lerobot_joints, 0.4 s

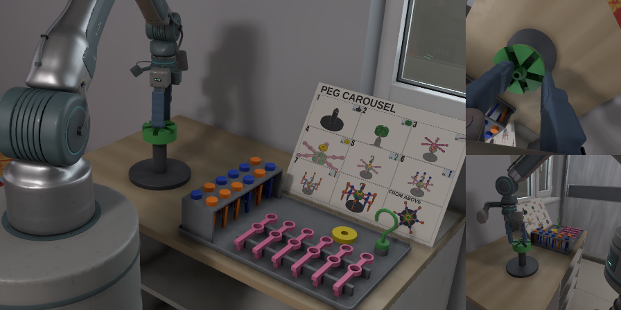R joints -12 48 84 0 49 85, 648 136 154, -2 0 -100, 96 29 -2, 52. Torso joints 243. Base. Camera -744 -704 835, 82 37 -44, 43 -90 3
{"j1.pos": -12.3, "j2.pos": 48.5, "j3.pos": 83.9, "j4.pos": 0.3, "j5.pos": 48.5, "j6.pos": 85.2, "grip.pos": 57, "t1.pos": 242.9, "forward.pos": 0.0, "left.pos": 0.0, "turn_left.pos": 0.0}

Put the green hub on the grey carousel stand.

{"j1.pos": -12.3, "j2.pos": 48.8, "j3.pos": 84.0, "j4.pos": 0.3, "j5.pos": 48.1, "j6.pos": 85.2, "grip.pos": 47, "t1.pos": 242.9, "forward.pos": 0.0, "left.pos": 0.0, "turn_left.pos": 0.0}
